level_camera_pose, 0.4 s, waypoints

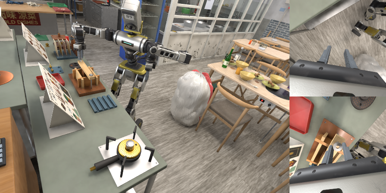R -441 613 1304, 0 100 0, 20 0 98, 29. L 109 572 1058, 0 100 0, 9 1 100, 42. Base. Camera 1603, 9 58 81, 99 -16 0
R390653576500600500520500598029 L527643515500600500509501600042 B500500500

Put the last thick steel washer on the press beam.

R390656576500600500520500598000
